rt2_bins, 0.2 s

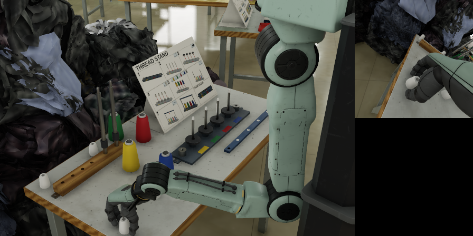R 416 219 784, 0 0 -100, 100 1 0, 48, tips 20 22 148, 31 89 150, 8 89 150, -14 49 80. Camera -336 761 1695, 60 -62 -51, -72 -69 -1

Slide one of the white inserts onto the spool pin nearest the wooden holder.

0 128 128 128 128 128 128 167 128 132 128 128 123 128 128 124 128 128 128 128
